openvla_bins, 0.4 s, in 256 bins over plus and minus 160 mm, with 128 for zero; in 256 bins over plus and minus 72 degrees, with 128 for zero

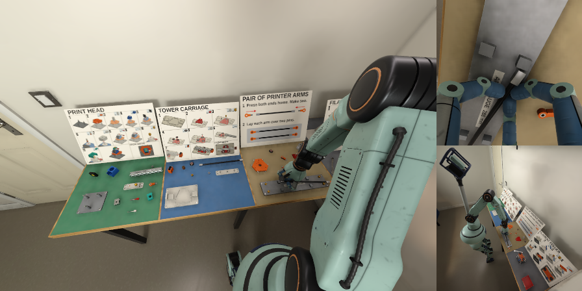R 352 183 746, 0 64 77, 2 -77 64, 8, tips 0 -15 132, 9 6 132, -9 6 132. Base. Head -8 50. Camera 696, 0 -64 -77

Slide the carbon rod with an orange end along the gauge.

128 128 128 128 128 128 0 128 138 122 116 121 117 140 121 117 128 128 128 128 128
